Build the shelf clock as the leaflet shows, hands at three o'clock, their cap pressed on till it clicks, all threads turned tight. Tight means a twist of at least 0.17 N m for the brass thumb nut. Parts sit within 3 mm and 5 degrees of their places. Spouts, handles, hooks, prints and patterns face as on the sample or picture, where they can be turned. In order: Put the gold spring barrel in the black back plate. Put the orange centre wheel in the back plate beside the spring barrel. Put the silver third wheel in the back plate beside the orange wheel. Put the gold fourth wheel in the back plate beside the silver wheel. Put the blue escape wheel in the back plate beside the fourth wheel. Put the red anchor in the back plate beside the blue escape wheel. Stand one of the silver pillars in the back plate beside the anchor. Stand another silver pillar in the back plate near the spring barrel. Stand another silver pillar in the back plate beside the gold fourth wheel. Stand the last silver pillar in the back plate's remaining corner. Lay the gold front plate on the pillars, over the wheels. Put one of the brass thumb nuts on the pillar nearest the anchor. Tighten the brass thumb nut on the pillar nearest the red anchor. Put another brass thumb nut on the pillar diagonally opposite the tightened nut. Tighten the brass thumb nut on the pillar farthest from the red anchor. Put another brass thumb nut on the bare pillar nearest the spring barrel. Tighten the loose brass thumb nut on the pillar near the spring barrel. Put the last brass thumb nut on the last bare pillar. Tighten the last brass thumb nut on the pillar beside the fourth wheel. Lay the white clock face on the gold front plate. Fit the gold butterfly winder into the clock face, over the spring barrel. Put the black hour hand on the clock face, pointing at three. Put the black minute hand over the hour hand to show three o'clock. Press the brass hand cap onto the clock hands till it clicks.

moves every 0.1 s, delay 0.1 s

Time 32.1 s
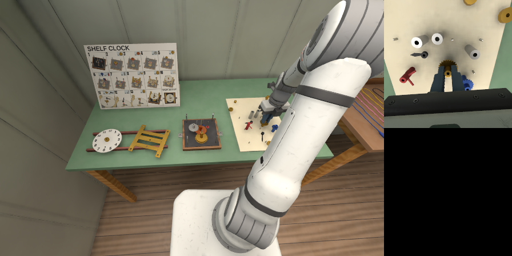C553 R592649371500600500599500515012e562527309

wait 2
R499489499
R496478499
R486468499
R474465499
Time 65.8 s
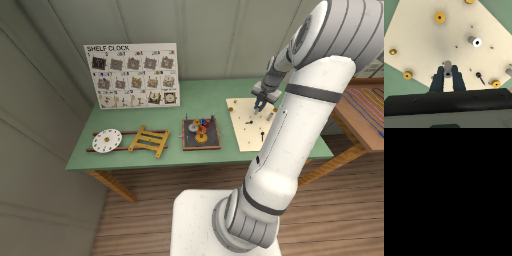C553 R582639382500600500571500430015e556526311

R459488469
R458488469
R458489469
R459489469
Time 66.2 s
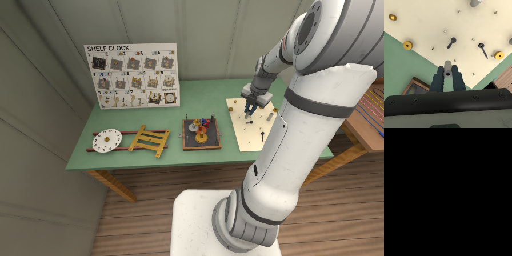C553 R565633370500600500571500430015e547519296

R459488469
R458488469
R458488469
R459488469
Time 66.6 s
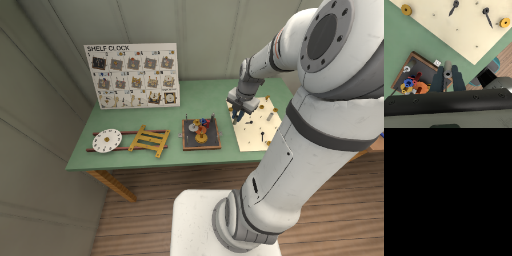C553 R548628356501600500571500430015e541515281

R463490472
R469494477
R480502485
R490509493
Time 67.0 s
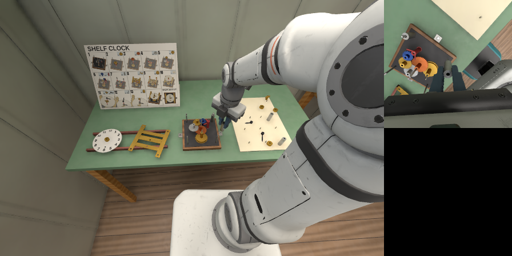C553 R532624345501600500571499430015e539514268

R496509498
hold
hold
hold
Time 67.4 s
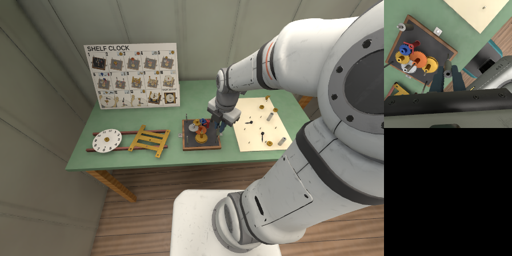C553 R529627343500600499571499430015e539514268

R501503501
R501507500
R500510500
R500511500500500499500
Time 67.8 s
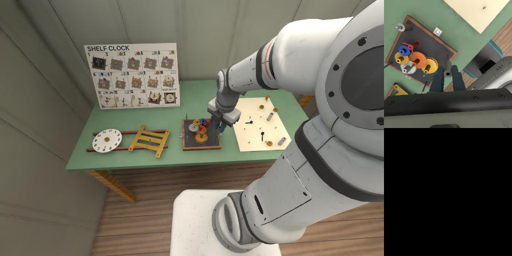C553 R530628343500600499571500430015e539514269

R500510500
R500509500
R500506500
hold
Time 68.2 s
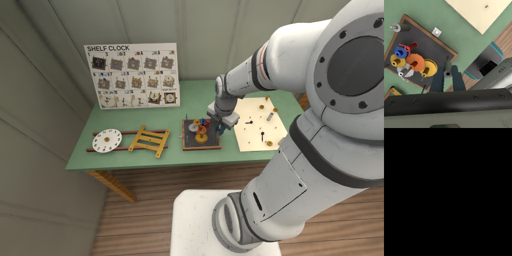C553 R530633343501600499571499430015e538514272

hold
hold
R500507500
R500515500
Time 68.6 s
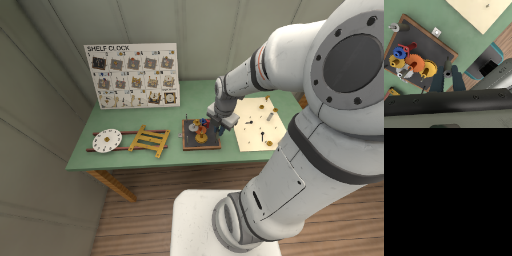C553 R530634343501600500571499430015e538514273

R500520500
R500522500
R500520500
R500516500
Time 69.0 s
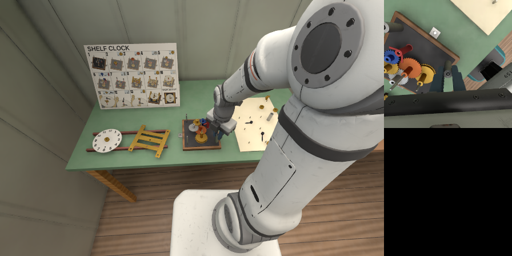C553 R529642343501600499571499430015e537515280

R500508500
hold
hold
R500500500500500500510
R500500500500500500509
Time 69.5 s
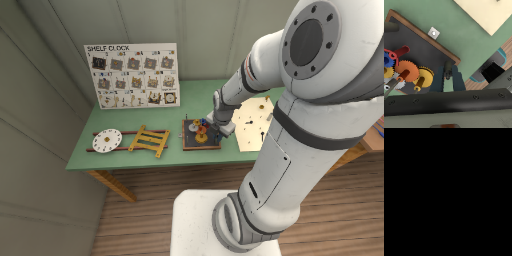C553 R529645343501600499571499430015e537515283

hold
hold
hold
hold
R500490500
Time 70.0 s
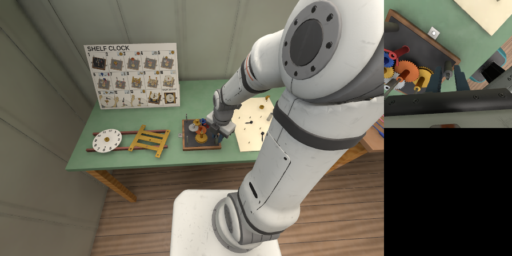C553 R529645343501600499571499430024e537515283

R501479500
R503472500
R508473500500500500507
R522482500
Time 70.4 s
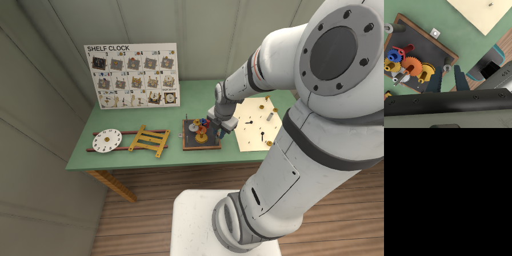C553 R530637343501600500571499430024e538514277

R536493500
R546499500500499500500
R551500500
R553500500500499500500
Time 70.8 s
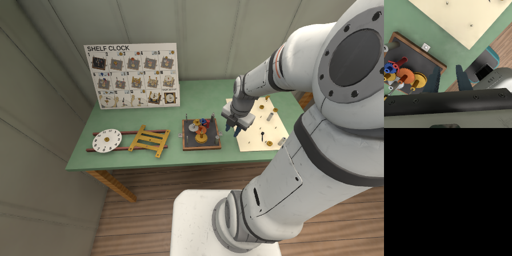C553 R546633343500600500572500431031e540514272

R553500500
R553500501499499499500
R553500501
R554501501500499499500
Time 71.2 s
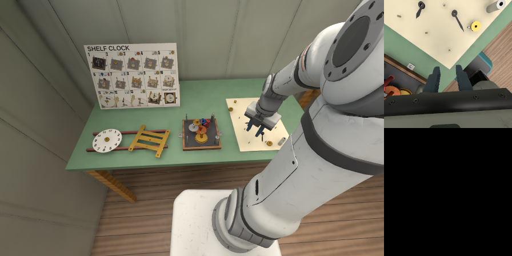C553 R568633343500600499573500431031e543514276

R554500500
R553500500500499499500
R552501500
R548507501500499500500
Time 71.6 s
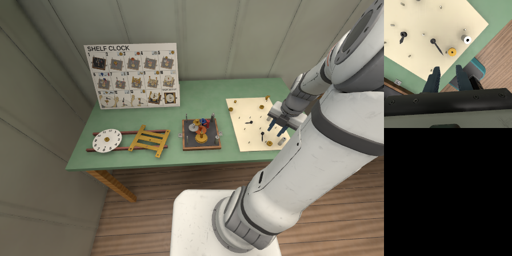C553 R591633343500600499574500432031e550516282

R540513501500499500500
R525519501
R511519500
R503512500
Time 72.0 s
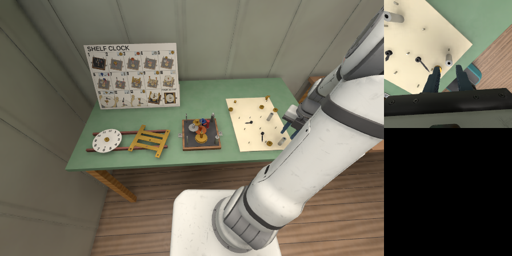C553 R605639343499600499574500433031e559519289

R500505500
hold
hold
hold
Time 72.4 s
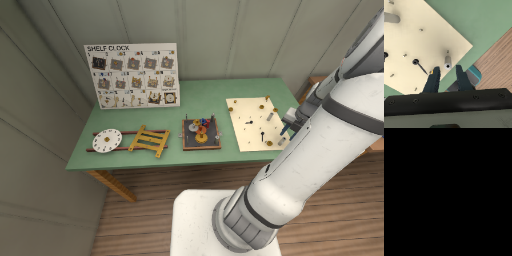C553 R605641343499600499574500433031e561520291

R501507500
R501516500
R500520500
R500517500500500499500
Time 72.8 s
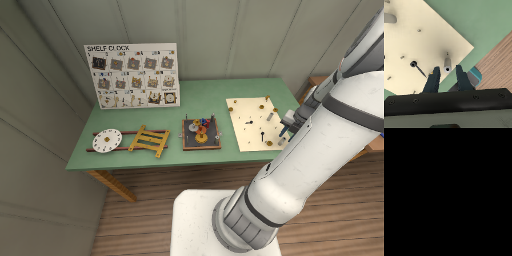C553 R605646343499600499574500433031e563520292

R500510500
R500503500
hold
R500499500500500500469
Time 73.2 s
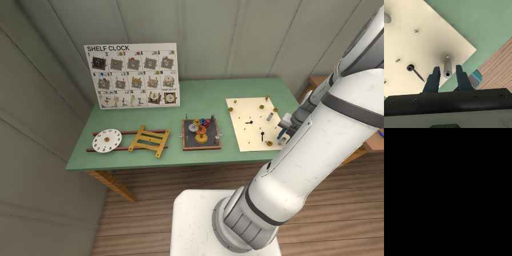C553 R605649343500600499574499433031e565522295

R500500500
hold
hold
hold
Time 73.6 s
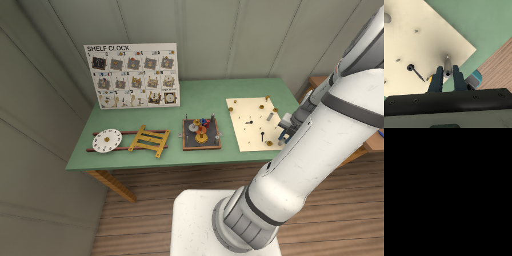C553 R605649343500600499574499433016e565522295

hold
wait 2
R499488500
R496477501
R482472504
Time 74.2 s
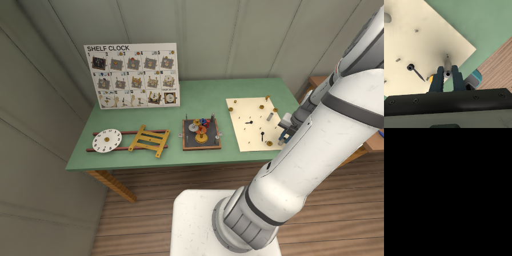C553 R605648343500600499574499433016e563521294

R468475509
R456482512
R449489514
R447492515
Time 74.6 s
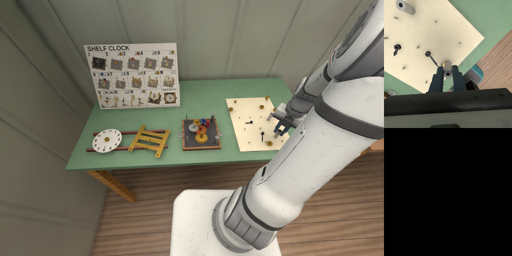C553 R593637347501600499574499433016e554517288

R446493515
R446492515
R446492515
R446492515
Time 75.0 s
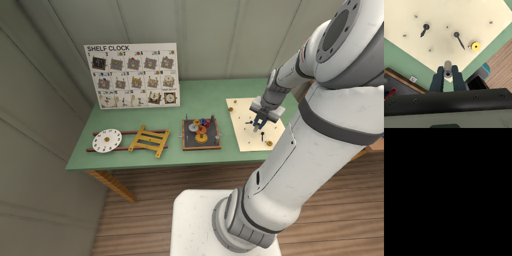C553 R571634353501600499574498433016e546516285

R446493515
R446493515
R446492515
R446492515
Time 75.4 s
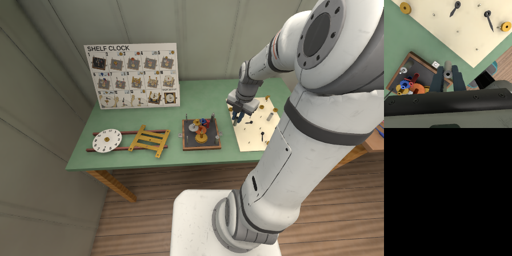C553 R548631359502600499574498433016e541516285

R446492515
R446493516
R447493516
R447492515
